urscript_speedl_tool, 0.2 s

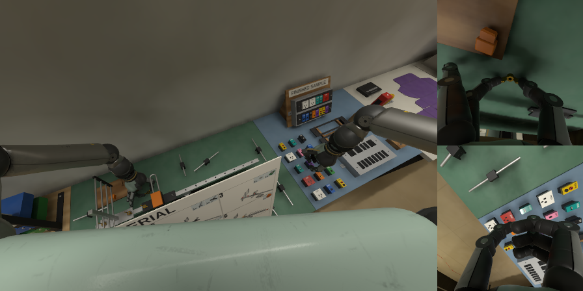R 413 662 295, -1 100 0, 0 0 100, 0, tips 0 0 145, 23 11 108, 0 11 108, -23 11 108. L -362 826 229, 15 97 -17, 76 0 65, 27, tips 0 23 145, 23 -92 138, 0 -22 146, -23 -92 138. Base. Camera 846, 0 85 52, 100 0 0

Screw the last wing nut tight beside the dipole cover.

speedl(in_tool([0.000, 0.000, 0.000, 0.00, 0.00, 0.00]), a=5) # right
rq_move(255) # right
set_thumb([0.000, 0.000, 0.000]) # right
set_index([0.000, 0.000, 0.000]) # right
set_middle([0.000, 0.000, 0.000]) # right
set_ring([0.000, 0.000, 0.000]) # right
speedl(in_tool([0.000, 0.000, 0.000, 0.00, 0.00, 0.00]), a=5) # left
rq_move(231) # left
set_thumb([0.000, 0.000, 0.000]) # left
set_index([0.000, 0.006, 0.003]) # left
set_middle([0.000, 0.000, 0.000]) # left
set_ring([0.000, 0.019, 0.008]) # left
set_base([0.000, 0.000, 0.00])
